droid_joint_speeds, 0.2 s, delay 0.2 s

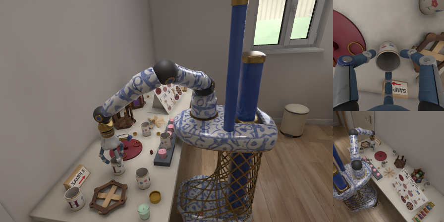R joints -66 59 -47 87 50 57 -72, 475 320 895, -3 1 -100, 24 97 0, 62, tips 0 -40 146, 33 19 146, -34 19 146. Torso joints 595. Base. Camera 60 932 1491, 20 -87 -46, -98 -18 -8

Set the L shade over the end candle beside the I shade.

[0.00, 0.00, 0.01, 0.00, 0.00, 0.00, 0.00, 0.52, 0.000, 0.000, 0.000, 0.000, 0.000, 0.000, 0.000, 0.000, 0.000, 0.002, 0.000, 0.000, 0.00]
